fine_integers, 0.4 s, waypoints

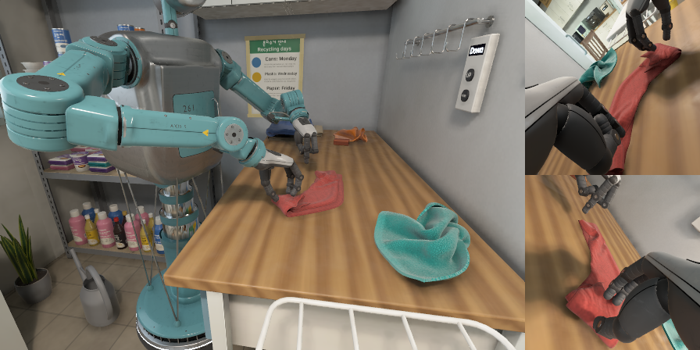R 486 -133 884, 12 17 -98, 58 79 21, 27, tips 15 27 124, 21 68 125, 4 70 125. L 478 96 903, 15 -15 -98, -71 67 -21, 0, tips 21 -44 80, 18 -48 125, 6 -44 75. Base. Camera 707 -697 1163, -41 84 -36, 90 43 -2
48601,-13335,88357,9483,29101,3055,2713,1540,2656,12387,2107,6764,12501,410,6972,12473,47817,9583,90253,-12118,27937,-3026,0,2095,-4436,8011,1765,-4768,12454,580,-4388,7460,0,0,0

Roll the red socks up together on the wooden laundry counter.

48693,-13278,85875,9204,29131,3290,3204,1523,2345,12464,2134,7007,12541,411,7067,12501,47826,9585,90248,-12119,27937,-3022,0,2091,-4450,8017,1764,-4771,12475,579,-4387,7448,8,-4,0
